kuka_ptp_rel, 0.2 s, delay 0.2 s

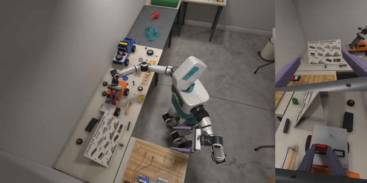R joints 86 42 -76 54 -75 70 -44, 686 -272 972, 37 47 -80, 79 -61 1, 33. L joints 13 76 59 117 -68 87 6, 364 366 1307, 82 -48 -30, -50 -86 1, 128. Torso joints 330. Base. Camera 634 659 2441, -12 -54 -84, -95 32 -7

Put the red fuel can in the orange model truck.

R: PTP_REL {A1 -0.50, A2 0.02, A3 -0.02, A4 0.09, A5 -0.03, A6 -0.47, A7 -0.16}
R: GRIP(29.5)
